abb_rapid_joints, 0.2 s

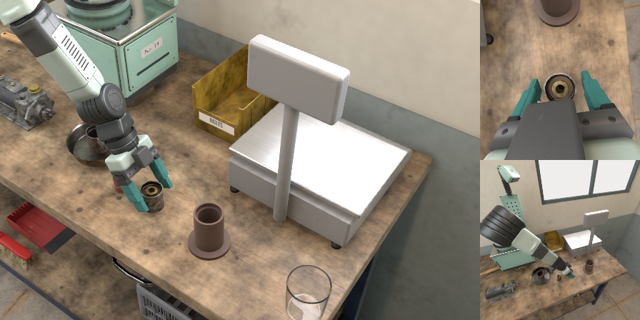R joints -18 64 32 119 9 -13 -72, 269 359 938, -2 50 -87, 100 4 0, 72. Camera 854 962 1835, -60 -40 -69, -57 82 3
MoveAbsJ [-17.7,63.6,32.3,118.6,9.5,-13.3,-72.4], vmax, fine, tool0;
g_MoveTo 72.0;

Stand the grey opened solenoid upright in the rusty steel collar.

g_MoveTo 36.0;
